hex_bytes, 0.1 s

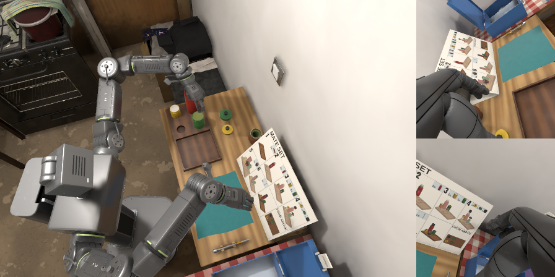R 53 885 211, 0 100 0, 100 0 -3, 81, tips 13 -10 103, 18 89 104, 3 90 105, -11 90 102, -24 88 86. L -98 1000 669, 0 100 0, -62 0 78, 69, tips 13 1 105, 19 -79 107, 6 -81 105, -8 -33 56, -18 -33 50. Base. Camera 1300, -4 90 44, 100 4 0

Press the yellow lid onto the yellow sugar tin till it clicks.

8008008008008008000008008008008008008008008008008008008008008008007767DE8CA8008037234498008008007FF7C9801800800800800800800800800800800800800
